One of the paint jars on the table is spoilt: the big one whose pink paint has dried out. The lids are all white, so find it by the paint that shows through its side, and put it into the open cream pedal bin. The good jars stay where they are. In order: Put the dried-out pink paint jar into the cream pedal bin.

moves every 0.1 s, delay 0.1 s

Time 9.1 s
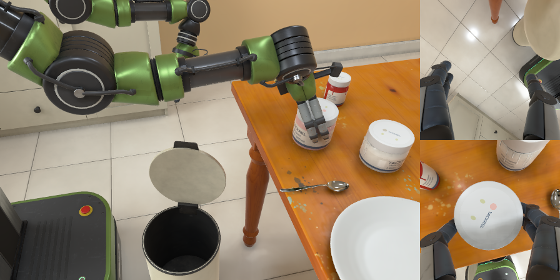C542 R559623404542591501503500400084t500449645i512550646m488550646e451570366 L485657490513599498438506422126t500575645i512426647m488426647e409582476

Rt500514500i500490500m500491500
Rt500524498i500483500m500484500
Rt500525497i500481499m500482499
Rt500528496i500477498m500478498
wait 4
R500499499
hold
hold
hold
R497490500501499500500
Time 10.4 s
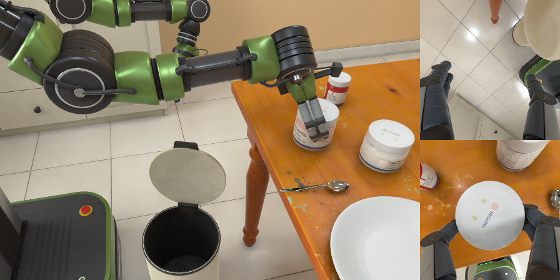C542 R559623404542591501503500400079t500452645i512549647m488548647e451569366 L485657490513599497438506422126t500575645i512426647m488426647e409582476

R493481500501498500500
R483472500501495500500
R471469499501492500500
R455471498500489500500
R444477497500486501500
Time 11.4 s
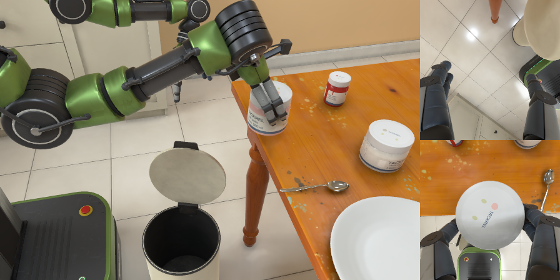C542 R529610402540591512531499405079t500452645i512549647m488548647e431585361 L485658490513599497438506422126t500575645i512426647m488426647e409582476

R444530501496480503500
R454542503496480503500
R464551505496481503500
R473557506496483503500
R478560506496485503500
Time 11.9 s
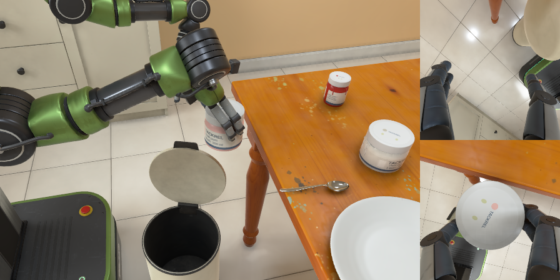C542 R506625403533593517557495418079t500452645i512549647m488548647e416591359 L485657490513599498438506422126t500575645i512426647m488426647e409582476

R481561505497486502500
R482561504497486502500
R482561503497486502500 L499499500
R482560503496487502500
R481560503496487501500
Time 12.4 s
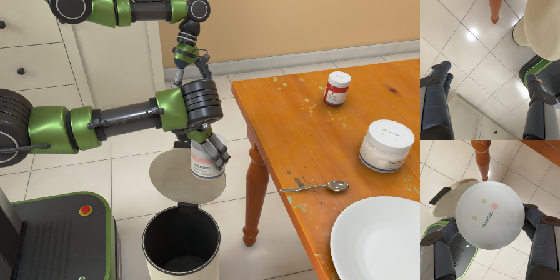C542 R498653405525595518574493433079t500452645i512549647m488548647e414592359 L485657490513599498438506422126t500575645i512426647m488426647e409582476

R481560503496487501500
R480560503496487500500
R480558503495487500500
R479555503495487500500
R480550504495488499500
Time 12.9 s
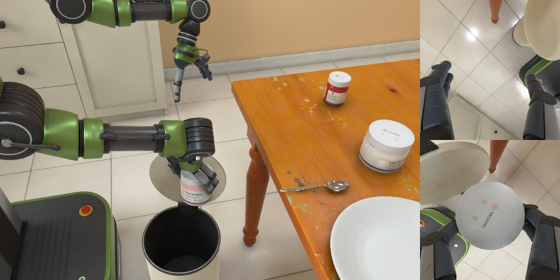C542 R490681406520596517586491449079t500452645i512549647m488548647e418590362 L485658490513599498438506422126t500575645i512426647m488426647e409582476

R481543503495489499500
R482537502495490498500
R484529500496492498500
R486522500497494498500
R491512499498496499500
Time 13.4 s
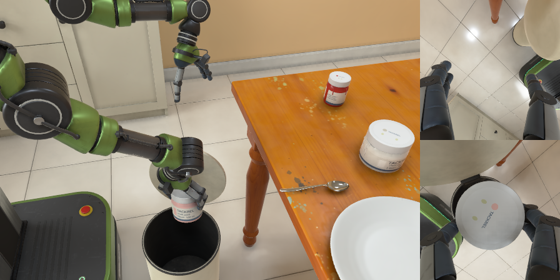C542 R482701407520597513593486465079t500452645i512549647m488548647e429584369 L485658490513599498438506422126t500575645i512426647m488426647e409582476

hold
hold
hold
R499497500
hold
hold
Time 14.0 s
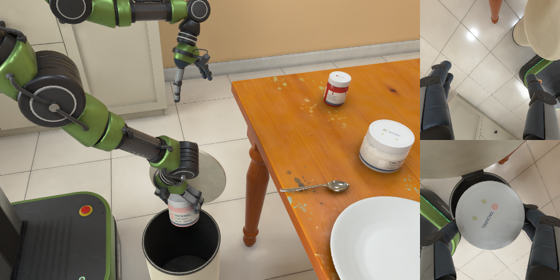C542 R480704407520597512594484468079t500452645i512549647m488548647e434581372 L485658490513599497438506422126t500575645i512426647m488426647e409582476

hold
R499499499e504500502 L499501500
R499502499e498506499 L499504500e502504501
R499506500e497511499 L499508500e502508501
R499511500e497516499 L499511499e502513500
R500515500e500517500 L499515499e502516500
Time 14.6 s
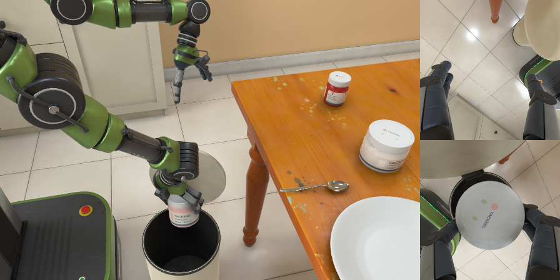C542 R480705407520597512594485468079t500452645i512549647m488548647e433583372 L485659490513599497438506422126t500575645i512426647m488426647e409583476

R500518500e500521500 L499519499e502520500
R500522500e502522501 L499523500e502522501
R499525500e510518504 L499527500e502524501
R499529500e521510509 L499530500e503524501
R500529500e517514508 L499531500e503525501
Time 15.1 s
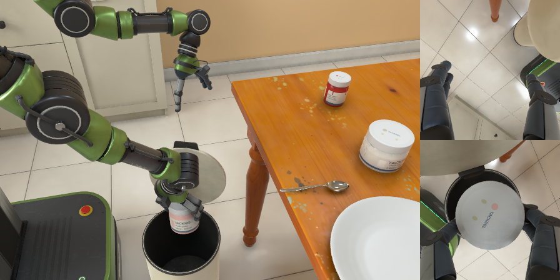C542 R480715407520597512594484468079t500452645i512549647m488548647e434592372 L485668490513599497438506422126t500575645i512426647m488426647e409592476

R500528499e510520504 L499529499e503526501
R500527499e502526501 L499527499e502526501
R500527500e500527500 L499527499e502526501
R499528500e499528500 L499528500e502526501
R500528500e499528500 L499528500e502526501
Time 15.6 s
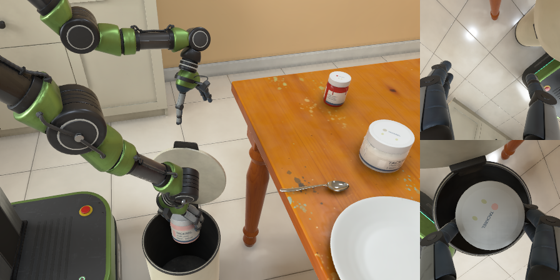C542 R480728407521597512593484468079t500452645i512549647m488548647e438601374 L485682490513599497438506422126t500575645i512426647m488426647e409604476

R500527500e500527500 L500527500e502526501
R501527500e501527500 L500527500e502526500
R500527500e501527500 L500527499e502526500
R500527500e500528500 L499527499e501527500
R500527500e500528500 L499527499e501527500
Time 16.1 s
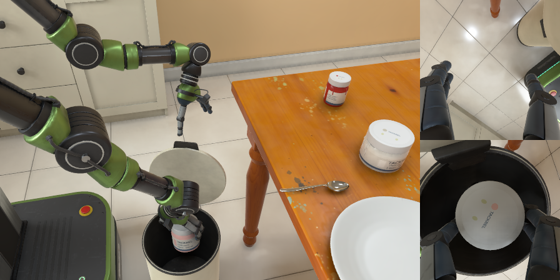C542 R479740407521597512593484468079t500452645i512549647m488548647e438613374 L485694490513599497438506422126t500575645i512426647m488426647e409617476

R500528500e500528500 L499528500e502527501
R500528500e500528500 L499528500e502526501
R500527500e500527500 L499527500e502527501
R501527500e500527500 L499527500e501527500
R501527500e500527500 L499527500e501527500
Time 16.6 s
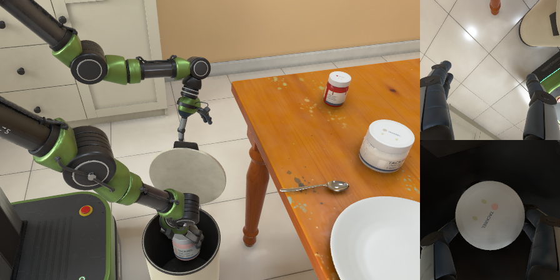C542 R479753407521597512593484468079t500452645i512549647m488548647e438626374 L485707490513599497438506422126t500575645i512426647m488426647e409629476

R501527500e500528500 L499528500e502526501
R500527500e500528500 L500528500e502526501
R500528500e500528500 L500528500e502526500
R500528500e500528500 L500527499e501527500
R500527500e500527500 L499526499e501527500
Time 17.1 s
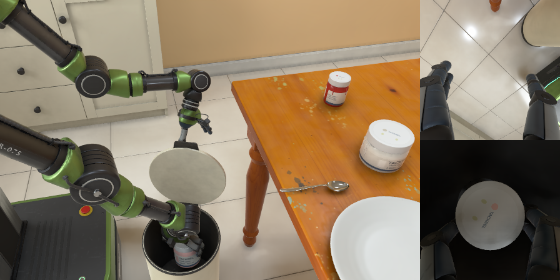C542 R479765407521597512593484468079t500452645i512549647m488548647e438638374 L485719490513599497438506422126t500575645i512426647m488426647e409642476

R501526500e501527500 L499526499e501527500
R501527500e500527500 L499527500e501527500
R501528500e500528500 L499528500e502527501
R500528500e499528500 L499528500e502527501
R500527501e500527500 L499527500e501527500
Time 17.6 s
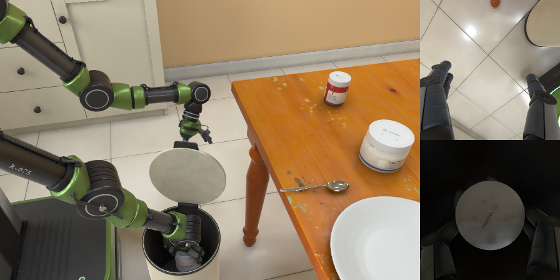C542 R479778407521597512593484468079t500452645i512549647m488548647e438651374 L485732490513599497438506422126t500575645i512426647m488426647e409654476

R500527501e500527500 L500527500e501527500
R500527500e500527500 L500527500e501527500
R500527500e500527500 L500527500e502527500
R501527500e500527500 L499527499e501527500
R501525500e500527500 L499526499e501527500
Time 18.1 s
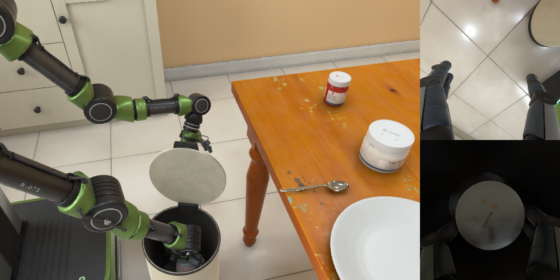C542 R479790407521597512593484468079t500452645i512549647m488548647e438663374 L485744490513599497438506422126t500575645i512426647m488426647e409667476

R501523500e488536495 L499524499e500528500
R500519500e478542491 L500520500e500526500
R499515500e481534492 L499516500e500520500
R500510500e491520496 L499511500e501514500
R500506500e506504503 L499507500e501508500
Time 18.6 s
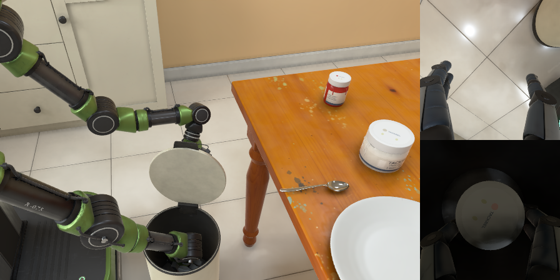C542 R479801407520597512594485468079t500452645i512549647m488548647e433678372 L485754490513599498438506422126t500575645i512426647m488426647e409679476

Re507499503 L500504500e501503501
Re506498502 Le502501501
Re502500501
Re501500501
Re501501501
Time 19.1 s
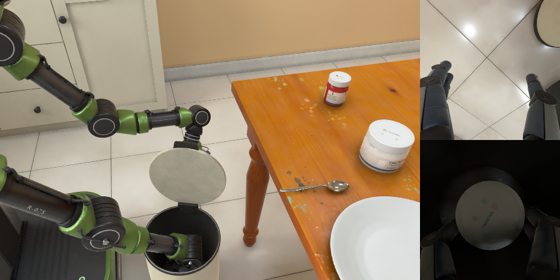C542 R480803407520597512594485468079t500452645i512549647m488548647e434679372 L485756490513599498438506422126t500575645i512426647m488426647e409680476

Re501501501
Re501501501
Re501501501
R500500500t500521498i500482499m500484499e501501501
Rt500507500i500494500m500494500e501501501
Rt500499500i500501500m500501500
Rt500498500i500502500m500502500
Rt500497500i500503500m500504500
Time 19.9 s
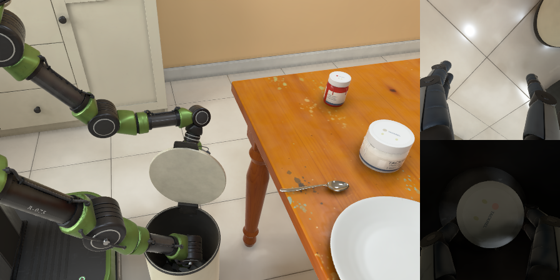C542 R480803407520597512594484468082t500451645i512550647m488549647e434680373 L485756490513599497438506422126t500575645i512426647m488426647e409681476

Rt500496500i500504500m500504500
Rt500492500i500506500m500505500
Rt500494500i500504500m500504500
Rt500497500i500501500
hold
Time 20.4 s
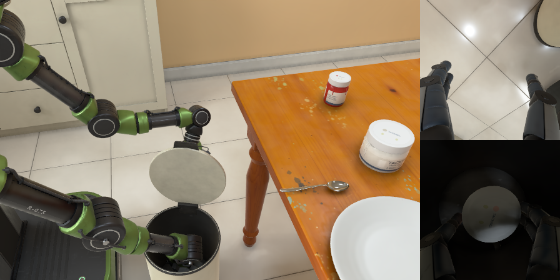C542 R480803407520597512594484468096t500443645i512556647m488555647e434680372 L485756490513599497438506422126t500575645i512426647m488426647e409681476

R500498500t500496500i500504500m500505500
R501490500t500492500i500508500m500509500
R502481501501501499500
R502470501501502498500
R504461501502502497500
R505451501502503496500
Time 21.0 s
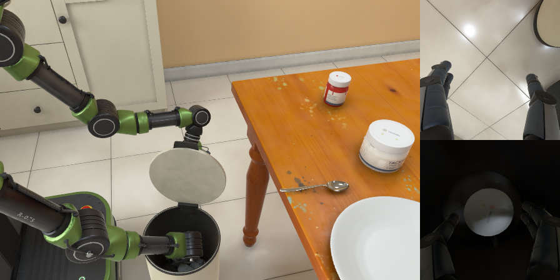C542 R481796408521597512593484467111t500435645i512564647m488564647e424686368 L485756490513599497438506422126t500575645i512426647m488426647e409681476

R506443501503504495500
R505437500503505494500
R505435500503505494500
R504434499503505493500
R503434499503505493500t500498500i500502500m500502500
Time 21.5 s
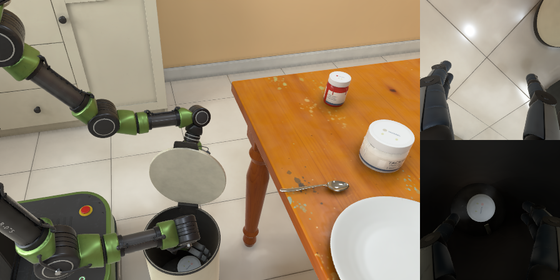C542 R483771408529594515589478461112t500435645i512564647m488564647e407692360 L485756490513599497438506422126t500575645i512426647m488426647e409681476

R503434499503505493500t500490500i500509500m500509500
R503434499503505493500i500509500m500510500
R502434499503505493500i500507500
R502434499503505493500
R502436499503505493500
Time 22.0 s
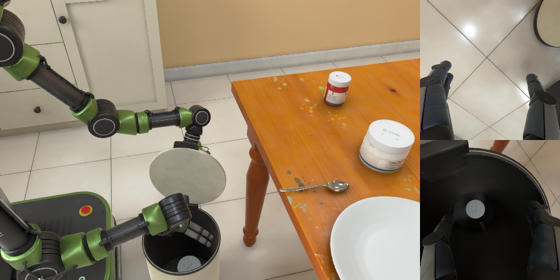C542 R484742408540590516583471453126t500425645i512574647m488575647e398694356 L485756490513599497438506422126t500575645i512426647m488426647e409681476

R502439498503505494500
R501445498503505494500
R501451498502504495500
R500459499502504496500
R500466499502503496500
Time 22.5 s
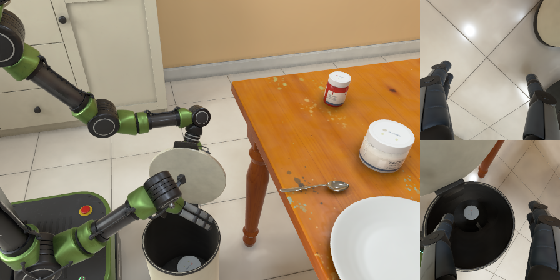C542 R485718407549585517577466446126t500425645i512574647m488574647e397694356 L485756490513599497438506422126t500575645i512426647m488426647e409681476

R500476500
R500487500
hold
hold
hold
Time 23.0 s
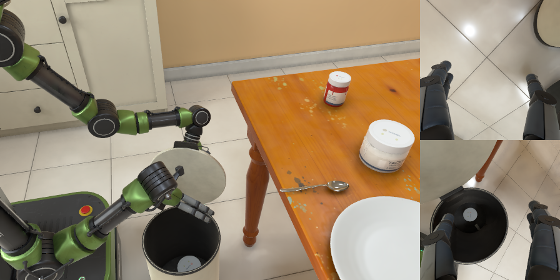C542 R485710407552584517575465444126t500425645i512574647m488574647e398694356 L485756490513599497438506422126t500575645i512426647m488426647e409681476

hold
hold
R500500500
hold
hold
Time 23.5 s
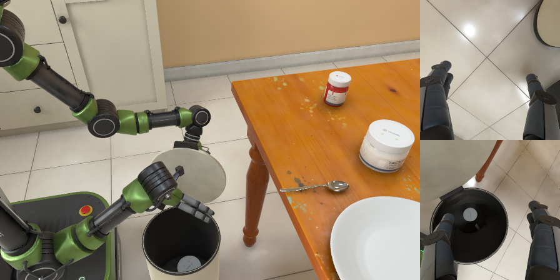C542 R485710407552584517575465444126t500425645i512574647m488574647e398694356 L485756490513599498438506422126t500575645i512426647m488426647e409681476

hold
hold
hold
hold
hold
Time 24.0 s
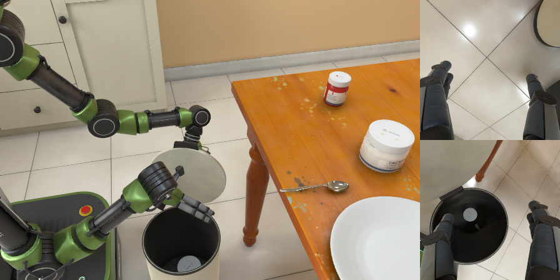C542 R485710407552584517575465444126t500425645i512574647m488574647e398694356 L485756490513599497438506422126t500575645i512426647m488426647e409681476

done
